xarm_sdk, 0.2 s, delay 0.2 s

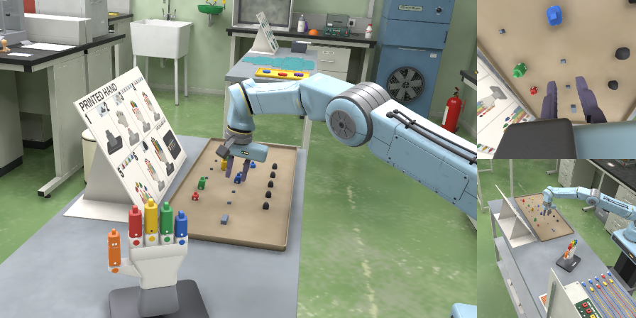R 646 -438 964, 13 1 -99, -99 -2 -13, 28. Base. Camera 469 634 1430, 14 -92 -37, -98 -17 7
arm.set_servo_cartesian([646.4, -438.0, 963.7, -172.6, 0.3, -88.8])
arm.set_gripper_position(325)
base.move(0.0, 0.0, 0.0)

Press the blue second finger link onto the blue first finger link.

arm.set_servo_cartesian([646.1, -438.8, 963.2, -172.7, 0.4, -88.9])
base.move(0.6, -62.6, -0.1)
